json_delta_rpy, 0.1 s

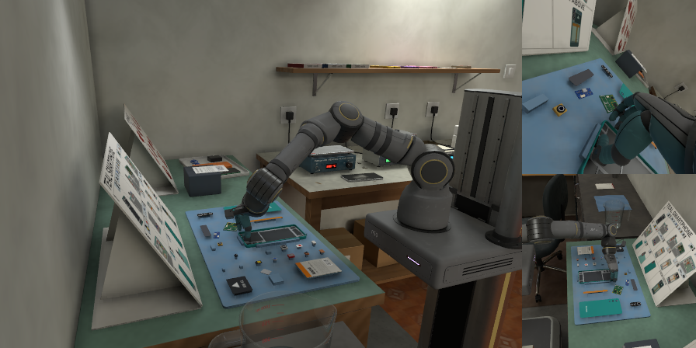R 549 -97 11, 0 -11 -99, 0 -99 11, 16, tips 13 20 90, 14 60 91, 5 37 62. Base. Camera 804 749 452, -32 -90 -30, -94 33 1

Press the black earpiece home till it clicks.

{"arm": {"position": {"x": 0.3, "y": -0.7, "z": -3.1}, "grip": 0.21}}
